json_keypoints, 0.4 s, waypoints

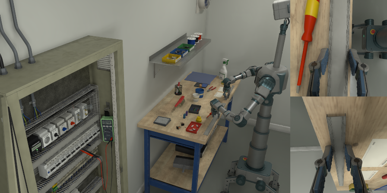R 418 -358 19, 0 -37 -93, 100 -1 0, 23. L 413 120 18, -1 -50 -87, -100 1 0, 40. Base. Camera -97 2645 1427, 40 -81 -43, -90 -44 -1
{"right": {"points": [418.7, -313.4, 130.1, 396.5, -357.5, 18.6, 439.9, -358.1, 18.6]}, "left": {"points": [413.4, 180.3, 122.4, 382.8, 120.8, 18.5, 442.3, 120.0, 18.4]}, "base": [0.0, 0.0, 0.000]}

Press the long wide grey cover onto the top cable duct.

{"right": {"points": [421.5, -313.2, 140.4, 410.8, -357.4, 28.9, 430.8, -357.6, 28.9]}, "left": {"points": [418.4, 179.7, 129.1, 393.4, 120.4, 24.7, 443.3, 119.8, 25.0]}, "base": [0.0, -0.2, 0.000]}
